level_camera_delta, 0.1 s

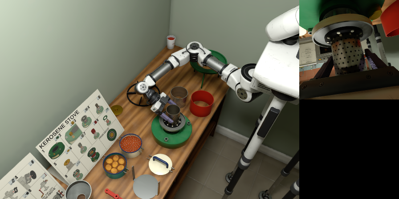R 124 1078 877, 77 53 -36, 42 0 91, 87. Base. Camera 2042, 0 74 67, 100 1 0

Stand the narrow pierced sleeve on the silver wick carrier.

R500500500500500500503 B500500500
